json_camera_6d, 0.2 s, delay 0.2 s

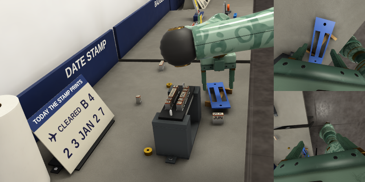R 570 -450 1034, 15 87 47, 97 -3 -25, 110. L 284 -18 969, 14 88 46, 98 -6 -18, 78. Base. Camera 535, -14 -87 -47
{"right": {"position": [0.570, -0.450, 1.034], "rotation": [0.205, -0.492, 0.846, 0.967, -0.029, -0.251], "gripper": 0.110}, "left": {"position": [0.284, -0.018, 0.969], "rotation": [0.126, -0.478, 0.869, 0.982, -0.063, -0.177], "gripper": 0.078}, "base": [0.000, 0.000, 0.000]}

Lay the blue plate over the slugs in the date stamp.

{"right": {"position": [0.570, -0.450, 1.033], "rotation": [0.205, -0.492, 0.846, 0.967, -0.029, -0.251], "gripper": 0.110}, "left": {"position": [0.287, 0.001, 0.979], "rotation": [0.124, -0.485, 0.866, 0.982, -0.067, -0.178], "gripper": 0.078}, "base": [0.000, 0.000, 0.000]}
